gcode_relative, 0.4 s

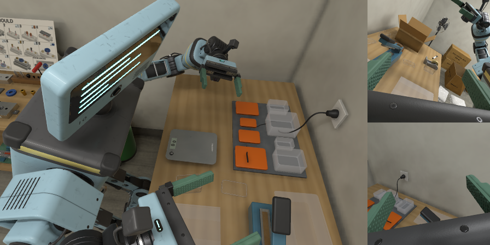R 445 -281 509, 87 48 -7, 49 -84 23, 110. L 468 145 381, 9 -99 -7, -95 -10 30, 110. Base. Camera 390 -415 854, -5 65 -76, 100 8 0

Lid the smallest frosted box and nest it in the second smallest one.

M100 (base) 18.8 2.3 -1.7
